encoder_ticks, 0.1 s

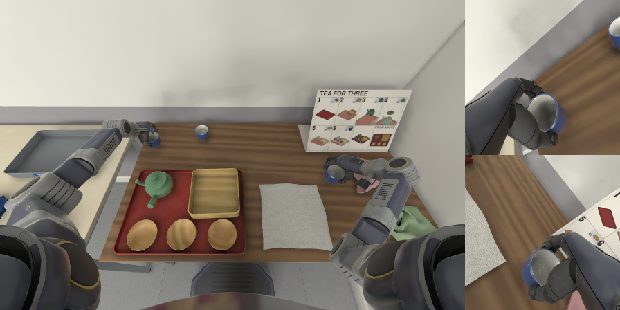R joints 54 27 -12 70 43 -83 -71, 470 -434 77, 5 3 -100, 88 47 5, 62, tips 14 11 125, 24 87 125, 6 89 125, -10 42 56, -22 42 51. L joints 46 62 -83 41 69 -33 -5, 670 394 78, 6 0 -100, -100 0 -6, 63, tips 15 -7 124, 24 -85 125, 6 -85 125, -11 -42 56, -22 -42 51. Torso joints 681. Base. Head 0 54. Camera 108 0 732, 58 0 -82, 0 -100 0
2660,2353,1916,2848,2541,1102,1238,62,14,11,125,24,87,125,6,89,125,-10,42,56,-22,42,51,2566,2752,1105,2514,2832,1673,1993,63,15,-7,124,24,-85,125,6,-85,125,-11,-42,56,-22,-42,51,681,0,0,2048,2047,2668

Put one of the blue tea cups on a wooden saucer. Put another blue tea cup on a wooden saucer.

2662,2340,1917,2921,2535,1057,1278,47,16,26,124,23,79,125,6,82,125,-11,42,56,-21,41,51,2600,2775,1101,2584,2801,1632,2043,49,17,-23,123,24,-77,125,6,-78,124,-10,-42,56,-21,-41,52,681,0,0,2048,2047,2668
